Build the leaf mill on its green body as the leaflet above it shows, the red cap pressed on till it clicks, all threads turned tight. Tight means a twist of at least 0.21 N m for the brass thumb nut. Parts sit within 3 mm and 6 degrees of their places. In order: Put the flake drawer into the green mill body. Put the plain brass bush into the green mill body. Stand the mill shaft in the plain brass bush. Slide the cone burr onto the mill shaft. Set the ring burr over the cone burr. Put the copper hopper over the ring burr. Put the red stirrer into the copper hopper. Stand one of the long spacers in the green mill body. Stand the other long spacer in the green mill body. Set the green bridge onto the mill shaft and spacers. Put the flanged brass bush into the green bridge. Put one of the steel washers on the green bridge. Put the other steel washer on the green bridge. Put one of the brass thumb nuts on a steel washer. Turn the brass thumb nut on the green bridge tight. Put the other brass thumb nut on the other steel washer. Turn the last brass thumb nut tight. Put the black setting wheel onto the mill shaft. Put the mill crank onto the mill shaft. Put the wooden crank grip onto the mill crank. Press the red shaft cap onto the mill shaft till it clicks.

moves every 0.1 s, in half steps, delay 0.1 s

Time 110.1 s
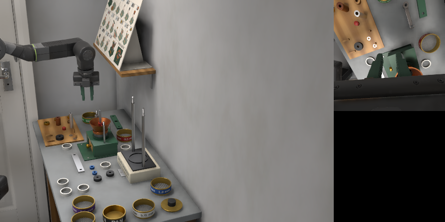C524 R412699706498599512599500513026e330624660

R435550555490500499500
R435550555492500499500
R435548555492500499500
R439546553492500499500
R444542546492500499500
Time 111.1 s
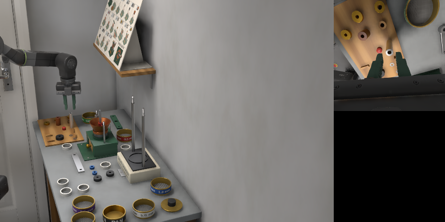C524 R389720726500600500599500513026e324625671

hold
hold
R500508500500500500506
R500520500
R498532498
R498538498
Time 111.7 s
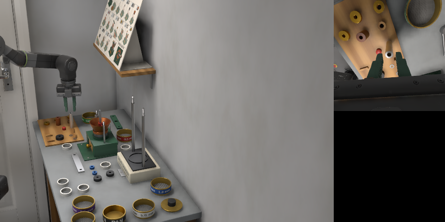C524 R389724726500600500599500513026e325626672

R498532498
R498520498
R498508498
hold
hold
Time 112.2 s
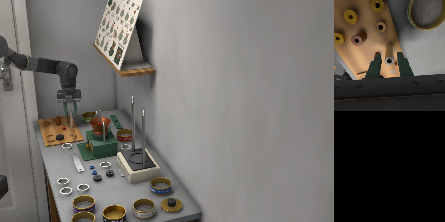C524 R389730726500600500599500513032e326627674

R498498498500500500468
hold
hold
hold
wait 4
R498486500
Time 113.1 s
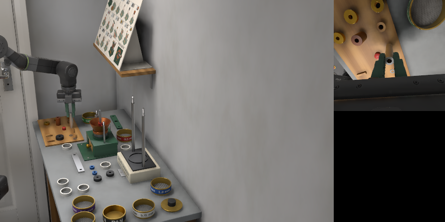C524 R389730726500600500599500513016e326627674

R498470498
R499446492
R502428482502498500500
R508424459500496500500
R513432434500494500500
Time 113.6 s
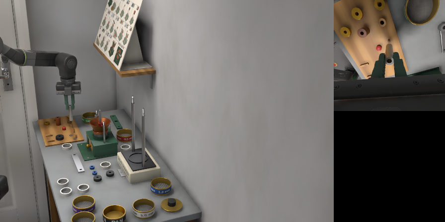C524 R390715722500600500599500515016e322624667

R518444418500492500500
R520454407500490500500
R524460407498490500500
R531460410498492500500
R542460417498492500500
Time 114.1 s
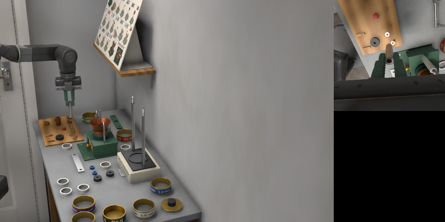C524 R397702698500600500597500523016e319620654

R552462422500492500500
R561464427500492498500
R567464433498490498500
R572464440498490500500
R579466446500492500500
